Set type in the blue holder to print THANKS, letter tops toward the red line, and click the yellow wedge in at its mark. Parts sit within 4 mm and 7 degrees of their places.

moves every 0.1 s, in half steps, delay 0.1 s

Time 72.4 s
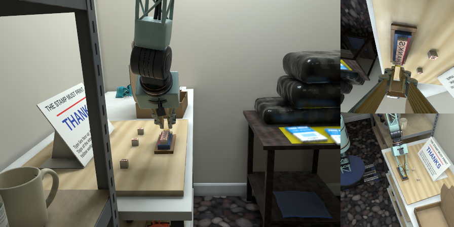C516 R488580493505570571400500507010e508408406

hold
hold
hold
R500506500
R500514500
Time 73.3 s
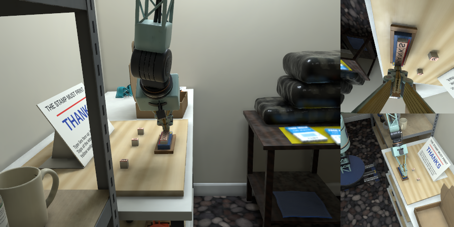C516 R488582493505570571400500507000e507410406

R502526500
R500526500
R500526502
hold
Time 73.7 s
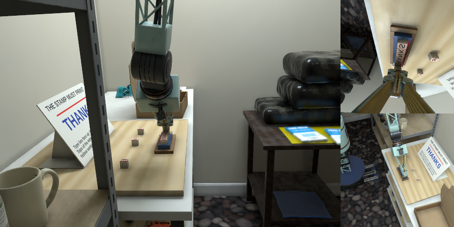C516 R488582493505569572400500507000e506411406

hold
R500514500
R500500500
R500478498
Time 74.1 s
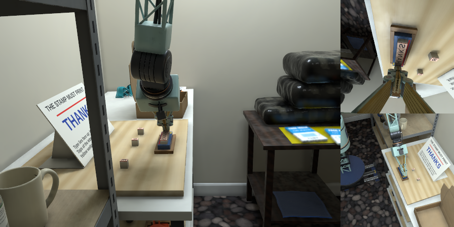C516 R488582493505570572400500507000e507410406

R500450496498500500540
R499420486500500500540
R499406476500500500540
R498404464500500500540
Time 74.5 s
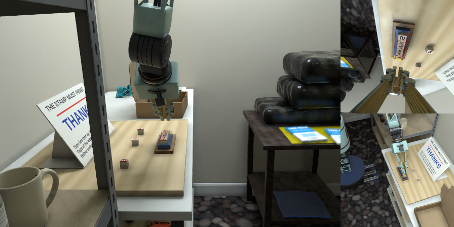C516 R488570491505570571400500507015e510402402

R498408460498500498540
R498422460498500498540
R498436462500502498540
R498458474500502500540
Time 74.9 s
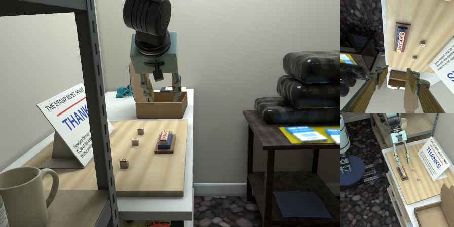C516 R488552482504571571400500506072e517386389

R497476482500502500540
R500490492500500498540
R498498496500500498540
R500502500500500500540
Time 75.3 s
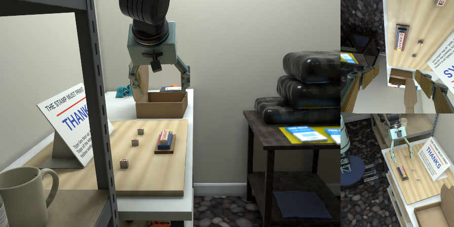C516 R487547479505570571400500506130e519381383

R500502502500500500539
hold
hold
hold
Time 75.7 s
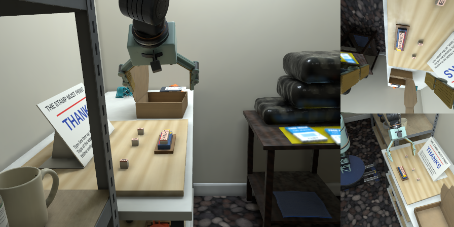C516 R487547479505570571400500507176e519381383

hold
hold
hold
hold
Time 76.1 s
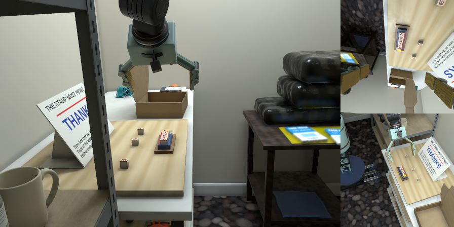C516 R487547479505570571400500507176e519381383

hold
hold
hold
hold
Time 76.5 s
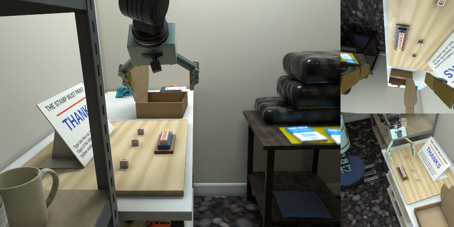C516 R487547479505570571400500507176e519381383

done
